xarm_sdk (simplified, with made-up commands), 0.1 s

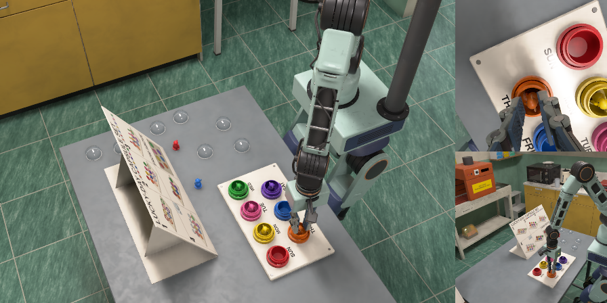R 273 270 863, 0 0 -100, 99 -15 0, 21. Base. Camera 786 894 2160, -27 -57 -78, -90 43 0
arm.set_servo_cartesian([273.3, 269.7, 862.6, -179.9, 0.2, 81.6])
arm.set_gripper_position(131)
base.move(0.0, 0.0, 0.0)

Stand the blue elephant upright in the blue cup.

arm.set_servo_cartesian([273.2, 269.6, 863.9, -179.9, 0.2, 81.4])
arm.set_gripper_position(186)
base.move(-0.1, 0.0, 0.0)
